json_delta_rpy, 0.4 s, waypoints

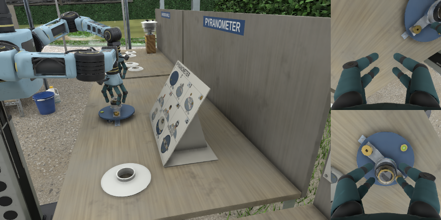R 426 17 86, -1 0 -100, -64 77 1, 53, tips 19 -34 130, 19 35 131, -19 34 131, -19 -34 131. L 463 201 148, 0 0 -100, -76 -65 0, 30, tips 19 24 131, 19 -23 131, -19 -23 131, -19 23 131. Base. Camera 369 -1072 498, 25 88 -41, 96 -28 -3

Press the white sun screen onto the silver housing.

{"right": {"position": {"x": 0.3, "y": -0.4, "z": 19.6}, "thumb": {"thumb_x": 0.0, "thumb_y": -0.4, "thumb_z": 0.0}, "index": {"index_x": 0.0, "index_y": -0.9, "index_z": 0.0}, "middle": {"middle_x": 0.0, "middle_y": 0.4, "middle_z": 0.0}, "ring": {"ring_x": 0.0, "ring_y": -0.4, "ring_z": 0.0}}, "left": {"position": {"x": 0.2, "y": 0.2, "z": -0.1}, "thumb": {"thumb_x": -0.1, "thumb_y": -0.7, "thumb_z": 0.0}, "index": {"index_x": 0.0, "index_y": 0.3, "index_z": -0.1}, "middle": {"middle_x": 0.0, "middle_y": -0.4, "middle_z": 0.1}, "ring": {"ring_x": 0.0, "ring_y": 0.4, "ring_z": 0.1}}, "base": {"forward": -0.1, "left": 0.0, "turn_left": 0.0}}
